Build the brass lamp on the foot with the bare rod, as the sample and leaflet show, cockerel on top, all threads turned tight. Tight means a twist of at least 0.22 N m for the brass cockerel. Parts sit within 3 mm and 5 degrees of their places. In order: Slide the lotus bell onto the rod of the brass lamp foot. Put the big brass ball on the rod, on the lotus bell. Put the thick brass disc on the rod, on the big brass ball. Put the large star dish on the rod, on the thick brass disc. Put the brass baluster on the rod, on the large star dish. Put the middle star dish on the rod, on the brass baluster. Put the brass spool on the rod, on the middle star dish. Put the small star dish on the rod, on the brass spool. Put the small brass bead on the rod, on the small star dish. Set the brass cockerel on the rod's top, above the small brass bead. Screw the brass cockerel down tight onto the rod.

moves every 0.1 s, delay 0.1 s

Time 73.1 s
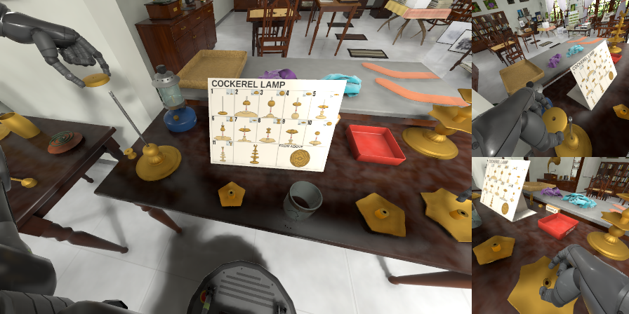C551 R656612287451587489477500597025t515519624i515574626m506544574r490540566l478539560e635557216 L409544349535591479447500415033t518486624i514420625m506455563r490457556l478458551e380553285

hold
hold
L508499492
L516501486
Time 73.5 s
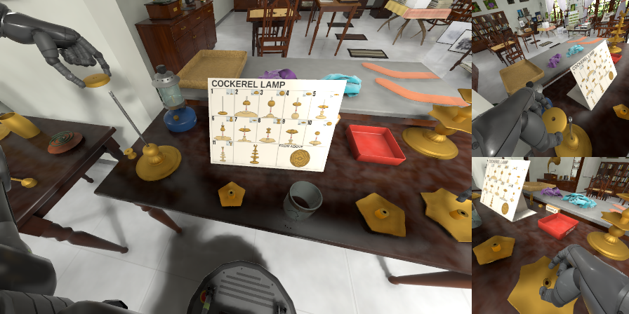C552 R656612287451587489477500597025t515519624i515574626m506544574r490540566l478539560e635557216 L409544349535591479448500415033t516485624i514420625m506455563r490457556l478458551e380553284

L520502484
L518502486
L511504491
L504506495
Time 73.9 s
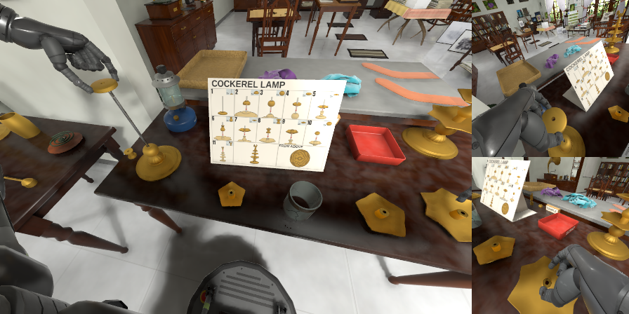C551 R656612287451587489477500597025t515519624i515574626m506544574r490540566l478539560e635557216 L417545343534591479447500415033t516485624i514420625m506455563r490457556l478458551e378556281

L500507498
L499506499
L499504499
hold
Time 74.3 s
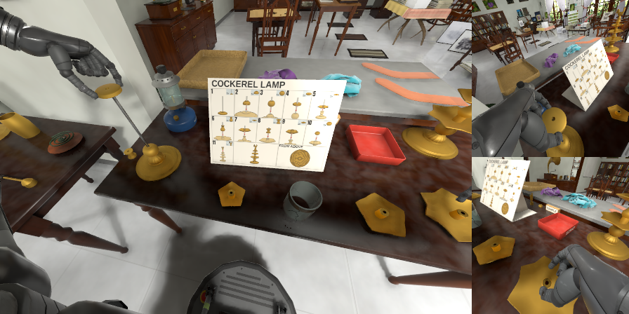C552 R656612287451587489477500597025t515519624i515574626m506544574r490540566l478539560e635557216 L417548343535591479448500415033t515485624i514420625m506455563r490457556l478458551e376558279

hold
hold
R500507498 L500509499
R501516497 L500521499
R501521497 L499535499
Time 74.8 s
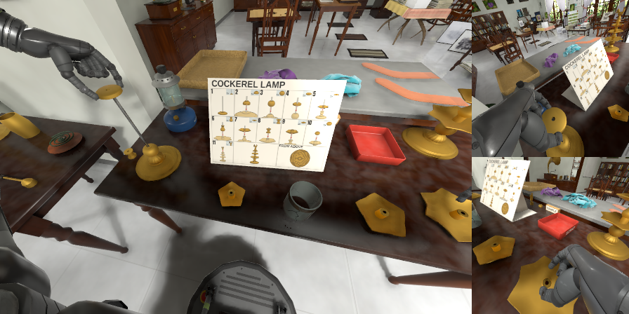C551 R656613287451587489477500597025t515519624i515574626m506544574r490540566l478539560e635557216 L417549343535591479448500415033t515485624i514420625m506455563r490457556l478458551e376558278

R501517498 L499540499
R500509499 L499546499
R500503499 L500547499e487497473
L500548499e488493474
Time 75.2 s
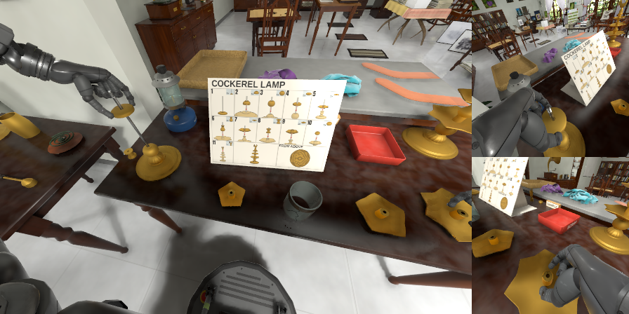C552 R657620287451587489477500597025t515519624i515574626m506544574r490540566l478539560e635560218 L417565343535591479447500415033t515485624i514420625m506455563r490457556l478458551e371561269

L499548499e491494479
L499547499
L500543499
L500536499
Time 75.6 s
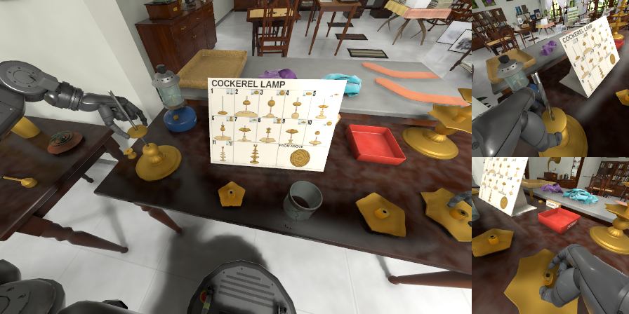C552 R657620287451587489477500597025t515519624i515574626m506544574r490540566l478539560e635560218 L417582343535591478447500415033t515485624i514420625m506455563r490457556l478458551e368559261

L499528499
L499519499
L499513499
L500505499
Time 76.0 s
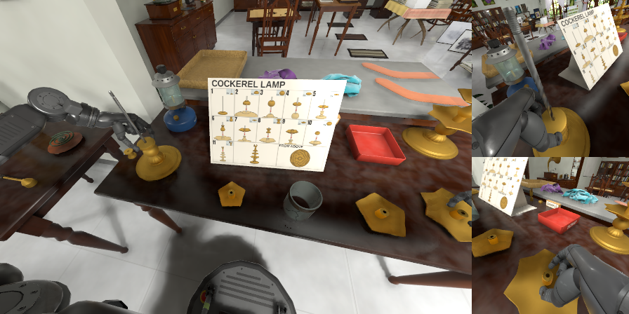C552 R657620287451587489477500597025t515519624i515574626m506544574r490540566l478539560e635560219 L417597343535591478447500415033t515485624i514420625m506455563r490457556l478458551e367559259

L500501499
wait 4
R500499499
hold
R500499500
R500499500
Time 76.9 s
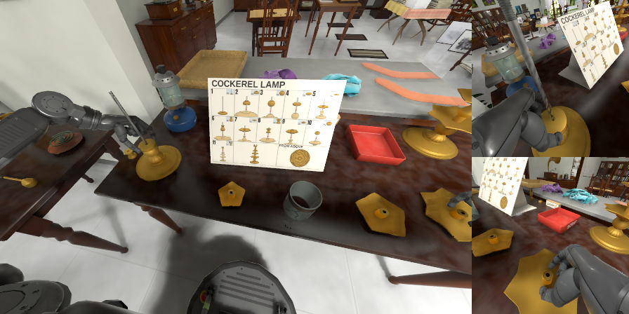C551 R657620287451587489478500597025t515519624i515574626m506544574r490540566l478539560e635560219 L417599343535591479448500415033t515485624i515420625m506455563r490457556l478458551e367559259

hold
hold
Rt500505500i500494500 L500501499t501486498i501514498
Lt501500500i500501500
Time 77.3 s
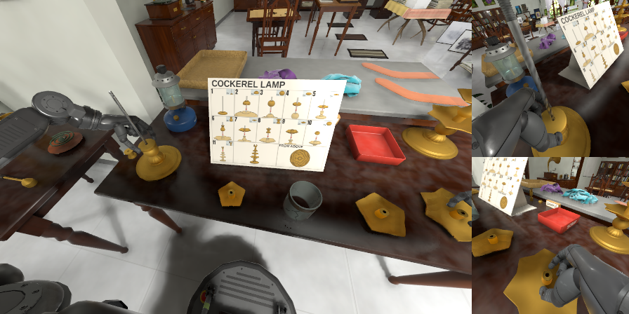C551 R657620287451587489477500597025t515519624i515574626m506544574r490540566l478539560e635560219 L417599343535591479448500415033t515485624i515420625m506455563r490457556l478458551e367559259

Rt500505500i500494500 Lt500501500i500499500
Rt500504500i500494500 Lt500501500i500499500
Rt500504500i500494500 Lt500501500i500498500
Ri500494500 Lt500502500i500498500
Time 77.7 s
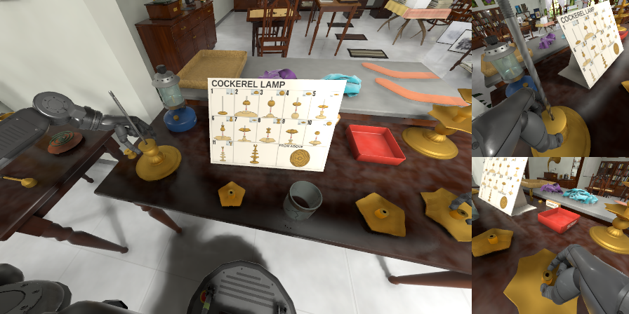C551 R657620287451587489477500597015t515525624i515566626m506544574r490540566l478539560e635560219 L417599343535591479447500415036t515488624i514417625m506455563r490457556l478458551e367559259

Rt500504500i500499499 Lt500507500i501494500m500501504r500501504l500501503
Rt500504500 Lt500506500i501496500m500501507
Rt500504500 Lt500503500i501499500m500502507r500502507l501502506
Rt500503499i501494499 Li500501500m500500506l500501503
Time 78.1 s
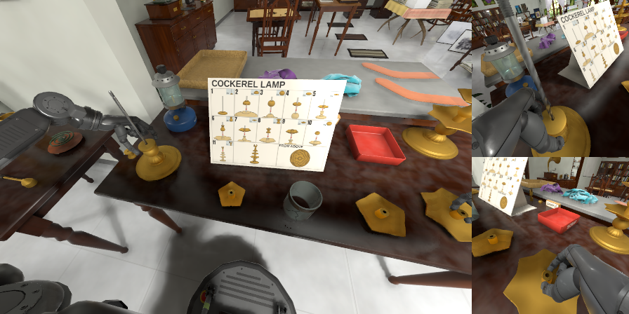C551 R657620287451587489477500597011t515529624i515566625m506544574r490540566l478539560e635560219 L417599343535591479448500415044t515494624i515412625m506456568r490458559l478459554e367559259

Rt501512496i502484496m500500498r500500497l501500498 Lm500500504r500500504l500500503
Rt502521493i504476492m500500497 Lr500500502l500500502
Rt502523491i504474490m500500497r500500497l501500497 L498495500m500500502r500500502
Rt502524491m500500497r500500497l501500497 L494488502
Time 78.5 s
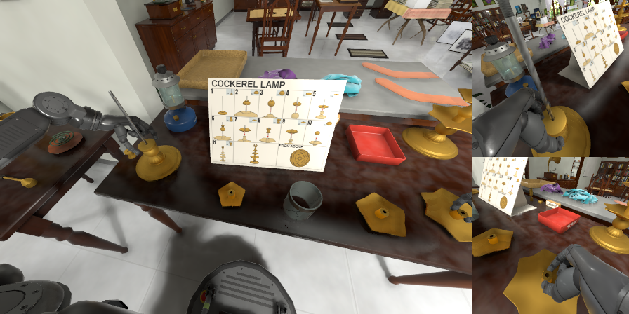C552 R657620287451587489477500597008t515530624i516563625m506544572r490540564l479539558e635560219 L417599343535591479448500415043t515493624i515413625m506457573r490459564l478460558e367559259

R499494499m500500497r500500497 L488483506r500500502l501500501
R497486500m500500497r500500497l500500498 L481481511
R490477503m500500497r500500497l500500498 L477484515
R479470508 L475487519l500501501
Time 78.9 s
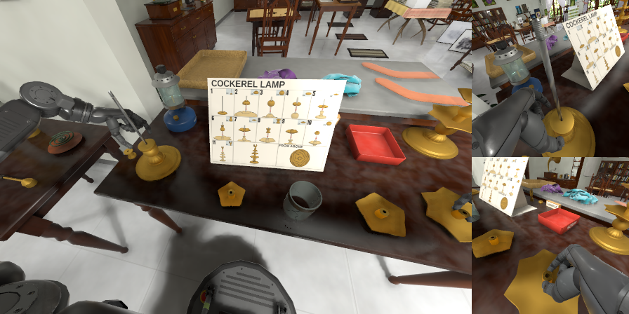C552 R656618287451587489477500597008t514531624i515563625m507544568r490540561l479539555e635559218 L412593346535591479448500415043t515493624i515413625m506457574r490459566l479460559e367561261

R467467512500499500500t504524491m500500497r500501497l500501498 L478493520
R458468515 L484498518
R452470517t505524491m500500497l500501498 L491501513
R449473518 L496501506
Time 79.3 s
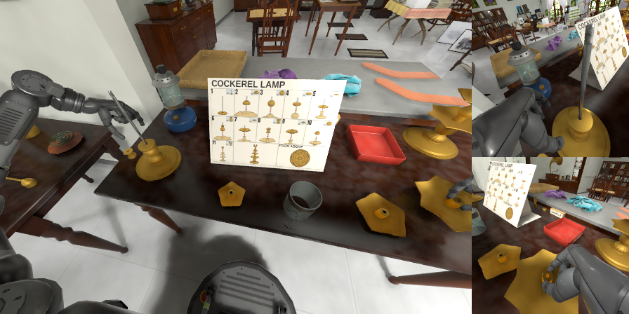C552 R643607292452587488476500597008t514531624i515563625m507544565r490541558l479540553e635555210 L405591354535591479448500415043t515493624i515413625m506457574r490459566l478461560e372566269

R449474518500499500500m500501498r500501499l500501499
R448475518
R448476518e501495504
R448477518501499501500r499501499e501493508
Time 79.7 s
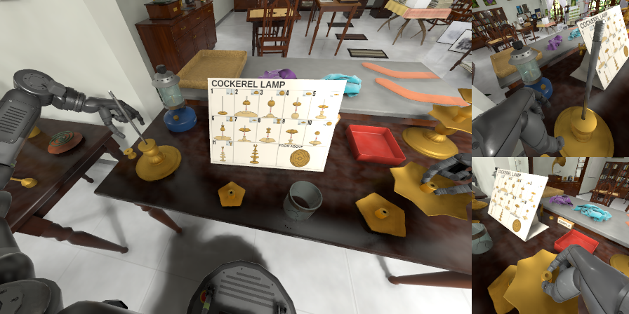C552 R626599298452587487476501597008t515531624i515563625m507545563r490542557l478541551e635554207 L404591355535591479447500415043t515493624i515413625m506457574r490459566l478461560e373567271

R448476519
R448477519500498501500
R448477518
R448477518500499500500
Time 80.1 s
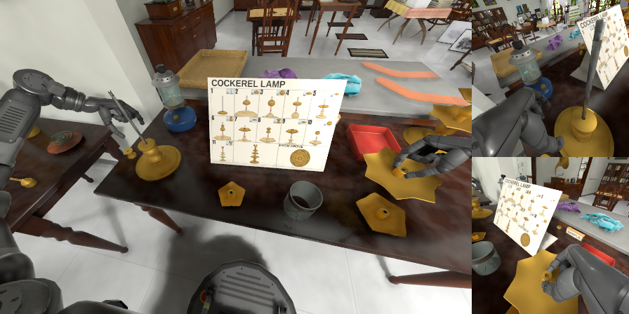C552 R603590306452587486474500596008t515531624i515563625m507545563r490542556l478541551e636551211 L404591355535591479448500415043t515493624i515413625m506457574r490459566l478461560e373567271

R448476518501499500500
R449477518501498500500
R449477518
R449477518500498500500e492487536
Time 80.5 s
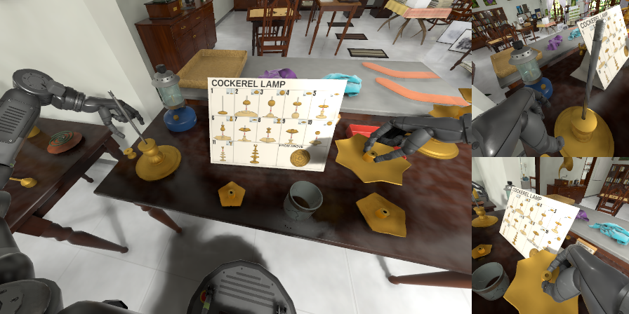C552 R583582314452587486472500596008t515531624i515563625m507545563r490542556l478541551e635549221 L404591355535591479448500415043t515493624i515413625m506457574r490459566l478461560e373567271

R449476518500498500500e490483536
R449477517500497500500
R448477518501497501500
R449477518501497501500 L500499499
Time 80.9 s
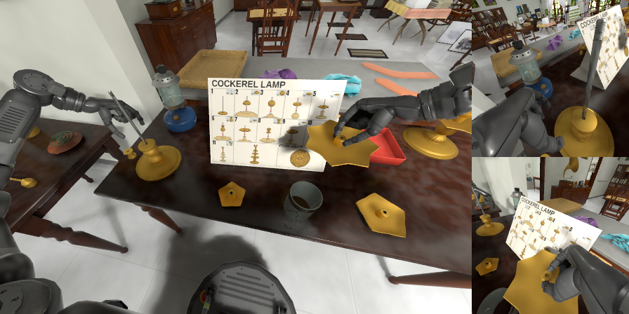C552 R565575320453587484469501595008t515531624i515563625m507545563r490542556l478541551e631544235 L404591355535591479448500415043t515493624i515413625m506457574r490459566l478461560e373567271

R449476519500497500500e478481540
R449476518500497500500e474481541
R449476518501497500500e472481538
R449477518501497501500e469484538
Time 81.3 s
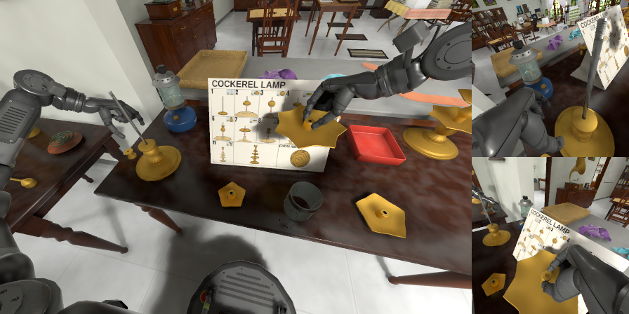C552 R545567328454587482465501594008t515531624i515563625m507545563r490542556l478541551e623538251 L404591355535591479448500415043t515493624i515413625m506457574r490459566l478461560e373567271

R450477519501497501500e465482537
R450478518500497500500
R449477518500497500500
R450477518501497500500
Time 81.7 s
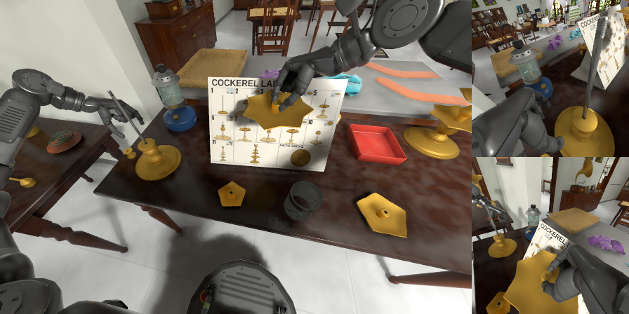C552 R522557336455587480460501592008t515531624i515563625m507545563r490542556l478541551e610530265 L404591354535591479448500415043t515493624i515413625m506457574r490459566l478461560e373567270

R449477519501497501500e453486529
R450478519
R449478518500498501500
R450480518500498500500
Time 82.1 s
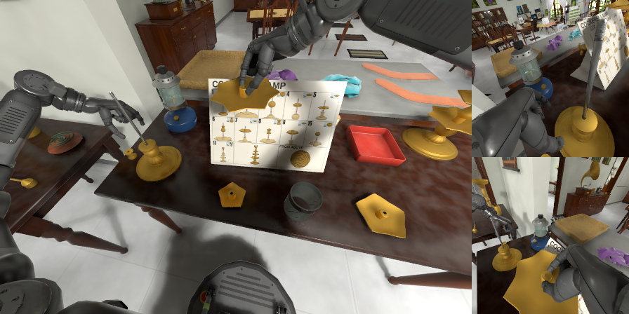C551 R502550344455587478457500590008t515531624i515563625m507545563r490542556l478541551e592526277 L405592355535591479448500415043t515493624i515413625m506457574r490459566l478461560e374567271

R452480518501497500500
R456481517501498500500t505524491r500501500
R462484514e447495509
R471487510501499501500e455496505 Le500499501
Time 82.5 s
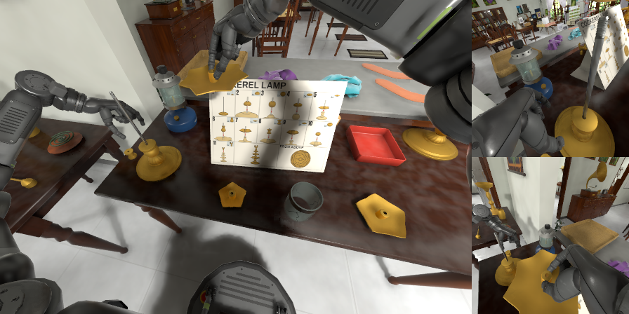C552 R483544351456587476453501588008t515531624i515563625m507545563r490543556l478541551e570524285 L405592355535591479448500415043t515493624i515413625m506457574r490459566l478461560e374567271

R483491505
R493495502
hold
hold
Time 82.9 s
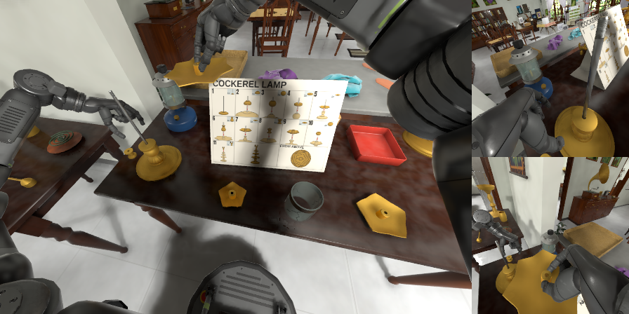C552 R477541354456587476452500588008t516531624i515563625m507545563r490543556l478541551e559523286 L405591355535591479448500415043t515493624i515413625m506457574r490459566l478461560e374566270

hold
hold
hold
R502498498
R503497497
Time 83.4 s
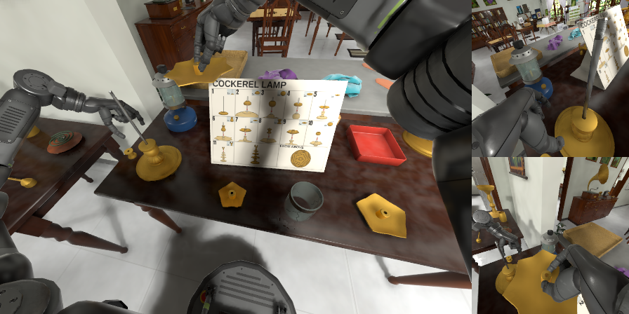C552 R476541354456587477453500588008t516531624i515563625m507545563r490543556l478541551e558523286 L405591355535591479448500415043t515493624i515413625m506457574r490459566l478461560e374566270

hold
R502497498
hold
hold
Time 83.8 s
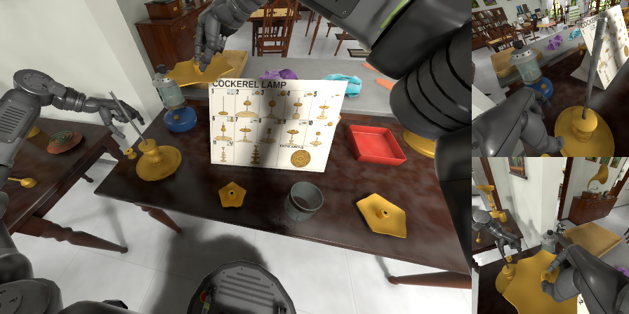C552 R477541354456587477453500588008t516531624i515563625m507545563r490543556l478541551e559523286 L405591355535591479448500415043t515493624i515413625m506457574r490459566l478461560e374566270

B500501500
B500508500
B500520500
B499534499
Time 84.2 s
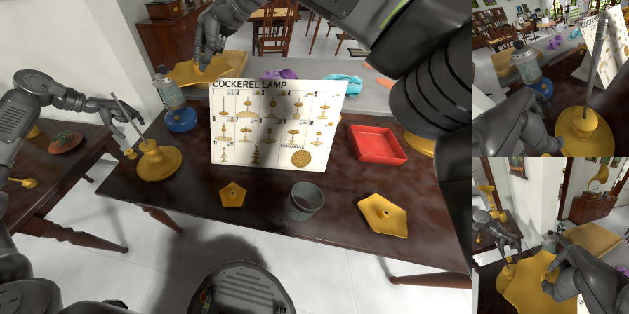C552 R477541354455586477453499588008t516531624i515563625m507545563r490543556l478541551e558523286 L404591355534591479448500415043t515493624i515413625m506457574r490459566l478461560e373566270

B499543500
B499548500
B500547500
R504497499500500500500 B500539499
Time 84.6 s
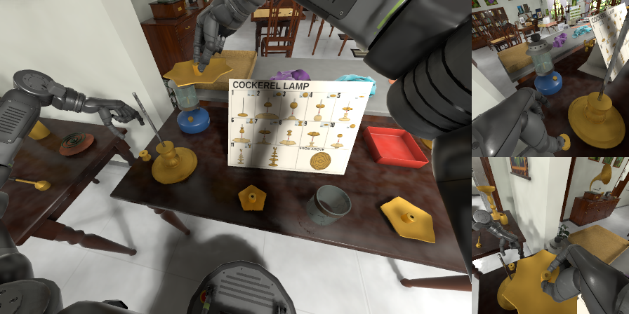C552 R476541354456587477453500588008t516531624i515563625m507545563r490543556l478541551e558523286 L404592355535591479448500415043t515493624i515413625m506457574r490459566l478461560e374566270

B500526500
B499511500
hold
hold
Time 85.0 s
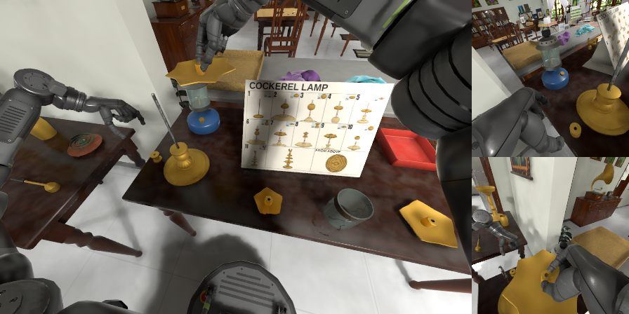C552 R478541354456587476453500588008t516531624i515563625m507545563r490543556l478541551e561523285 L406592354535591478447500415043t515493624i515413625m506457574r490459566l478461560e375566270

hold
hold
hold
hold
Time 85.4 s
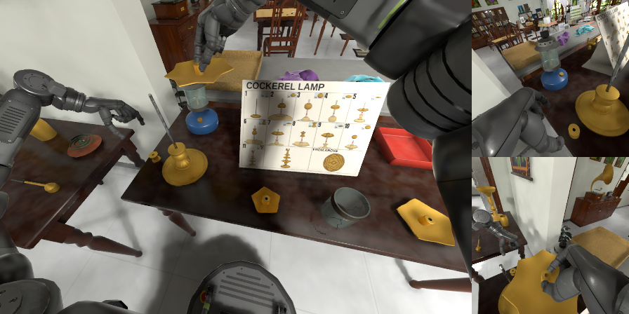C552 R477541354456587476452500588008t516531624i515563625m507545563r490543556l478541551e558523286 L405592355535591479448500415043t515493624i515413625m506457574r490459566l478461560e374566270

hold
hold
hold
hold
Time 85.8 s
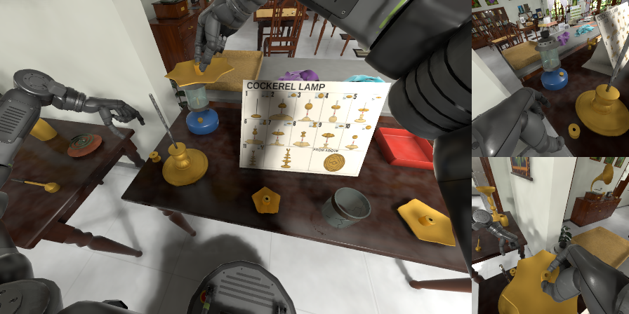C552 R477541354456587477453500588008t516531624i515563625m507545563r490543556l478541551e559523286 L405591355535591479448500415043t515493624i515413625m506457574r490459566l478461560e373566270

hold
hold
hold
hold
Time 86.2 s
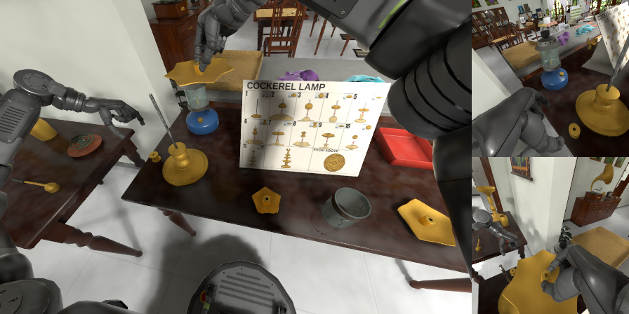C552 R477541354456587476453500588008t516531624i515563625m507545563r490543556l478541551e559523286 L405591355535591479448500415043t515493624i515413625m506457574r490459566l478461560e374566270

R493498493
R483498488
R472498481
R467498479
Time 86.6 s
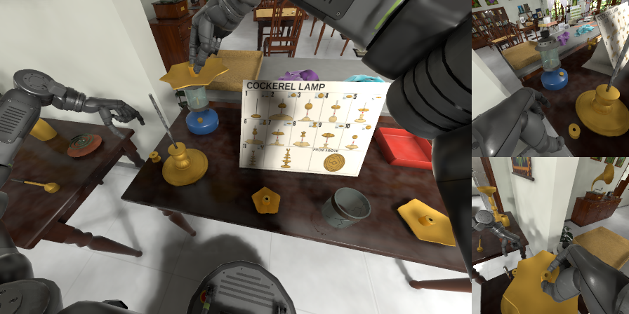C552 R474541352456587476453500588008t516531624i515563625m507545563r490543556l478541551e558522286 L405591355535591479448500415043t515493624i515413625m506457574r490459566l478461560e373566270

R463499477
R464498478
R465498477e478493496
R468498479t502524491e478492495
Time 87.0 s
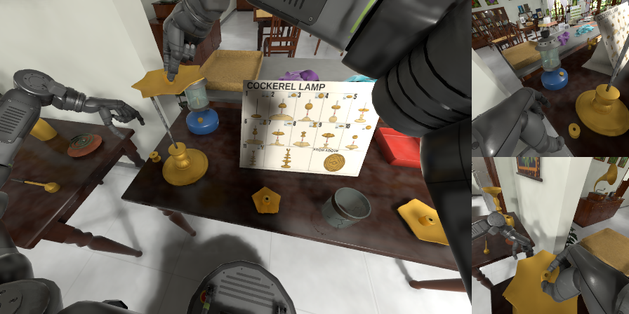C552 R458542343456587476452500588008t516531624i515563625m507545563r490543556l478541551e552520285 L405591355535591479448500415043t515493624i515413625m506457574r490459566l478461560e374566270

R473499482
R480500487
R490502493
R497505496
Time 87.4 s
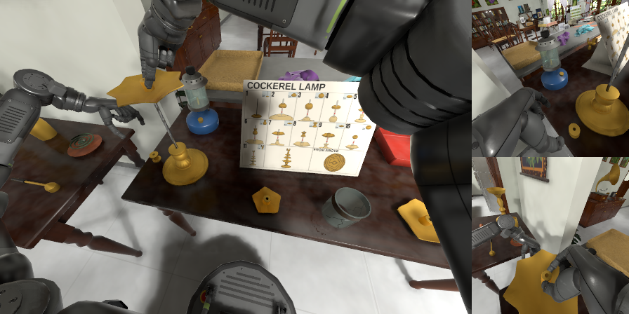C552 R448542338456587476452500588008t515531624i515563625m507545563r490543556l478541551e546518283 L405591355535591479448500415043t515493624i515413625m506457574r490459566l478461560e374566270

R502506498
R502505498
R502502498
hold
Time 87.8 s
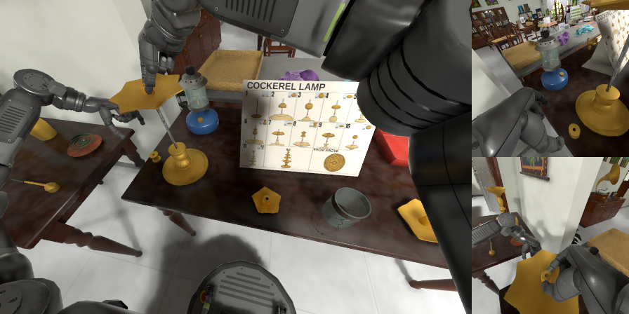C552 R447545337456587477453500588008t514531624i515563625m507545563r490543556l478541551e546519284 L405591355535591479448500415043t515493624i515413625m506457574r490459566l478461560e374566270

hold
hold
Rt505524491
hold
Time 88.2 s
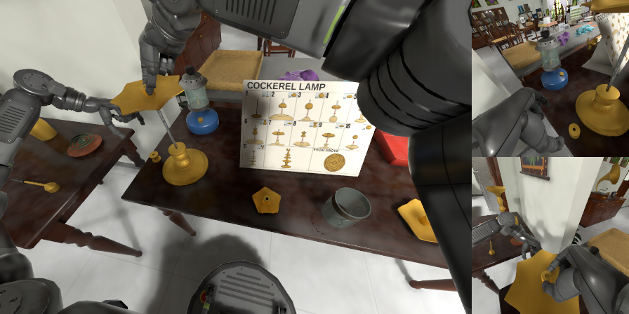C552 R448546337456587477453500588008t514531624i515563625m507545563r490543556l478541551e546519284 L405591355535591479448500415043t515493624i515413625m506457574r490459566l478461560e374566270

R501504498
R501516498
R501531498
R501543498
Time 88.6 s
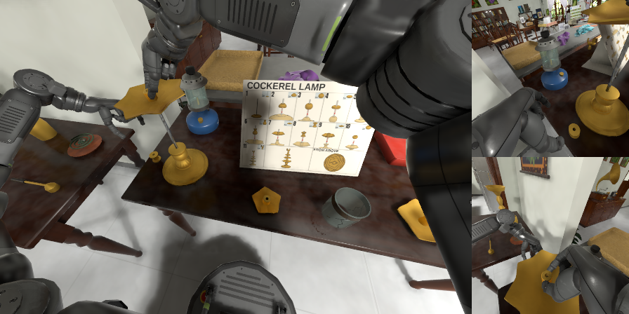C552 R448550338456587477453500588008t515531624i515563625m507545563r490543556l478541551e547520285 L405591355535591479448500415043t515493624i515413625m506457574r490459566l478461560e374566270

R501550497
R501553497e505532511
R500553497e504539511
R500553497e501545511
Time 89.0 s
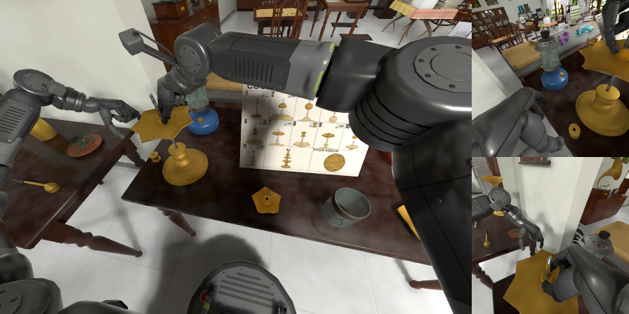C552 R448570337456587477453500588008t515531624i515563625m507545563r490543556l478541551e550529288 L405591355535591479448500415043t515493624i515413625m506457574r490459566l478461560e374566270

R500548497e501539507
R500539497e499534505
R500529497e498528503
R500520497t506524491
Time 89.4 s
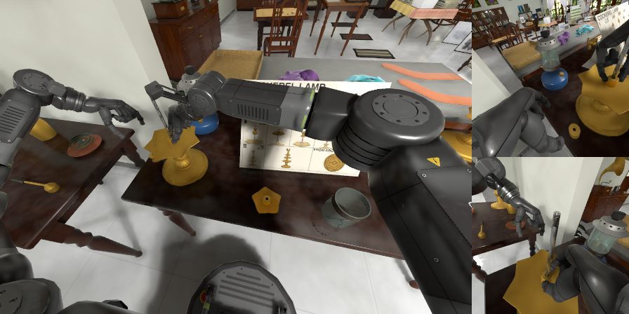C552 R448588337456587477453500588008t515531624i515563625m507545563r490543556l478541551e552544291 L405591354535591479448500415043t515493624i515413625m506457574r490459566l478461560e374566270

R500511497
hold
R500499497
R500498497500500500500
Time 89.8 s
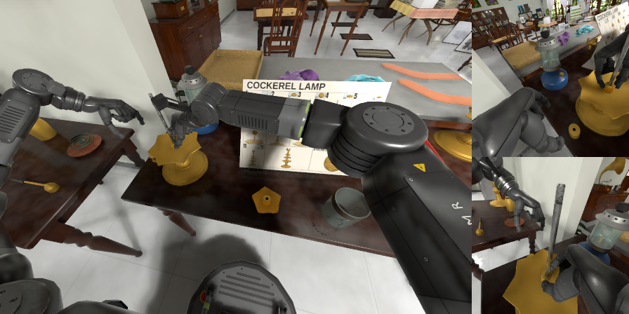C552 R448593337456587477453500588008t515531624i515563625m507545563r490543556l478541551e552549291 L405591354535591479448500415043t515493624i515413625m506457574r490459566l478461560e374566270

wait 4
R500499497t503514496i502486496
Rt500501500i500499500
Rt500499500i500501500
Rt500499500i500501500
Rt500498500i500501500
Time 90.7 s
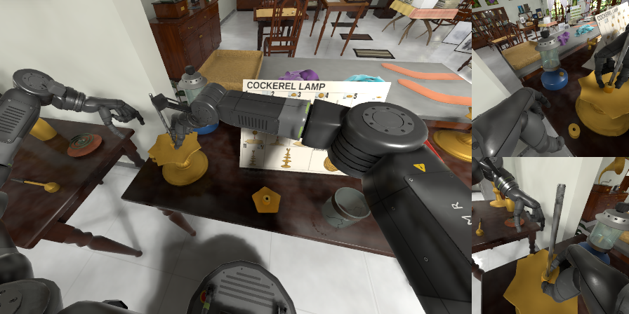C552 R447593337456587477453500588011t515529624i515566626m507545563r490543556l478541551e552549292 L405591355535591479448500415043t515493624i515413625m506457574r490459566l478461560e374566270

Rt500497500i500501500
Rt500492500i500507499m500500502r500499502l500499502
Rt500490500i500511499m500498507r500498506l500499503
Ri500508500m500499508r500499504l501497504
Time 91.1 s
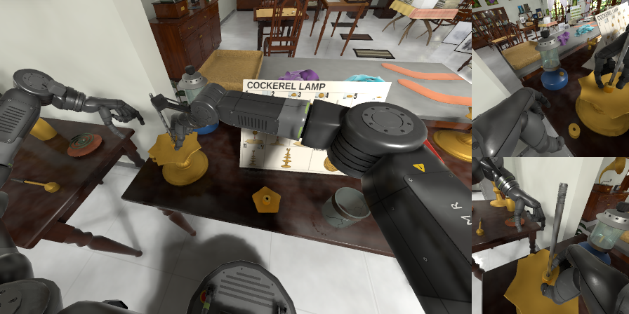C552 R447593337456587477453500588018t515524624i515570625m507545564r490542557l478541552e552549292 L405591355535591479448500415043t515493624i515413625m506457574r490459566l478461560e374566270

Ri500503500m500499507r501497504l501499505
Rm500500505r500498504
Ri500499500l500501503
R503495500r500500502l500500502
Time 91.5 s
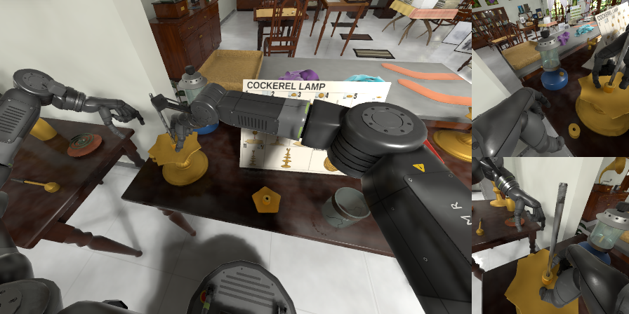C552 R447593337456587477453500588026t515518624i515576625m507543573r490539564l479539558e552549292 L405591355535591479448500415043t515493624i515413625m506457574r490459566l478461560e374566270

R508488502r500501501
R516480507r500501501
R527476513r500501501
R538478512500502500500
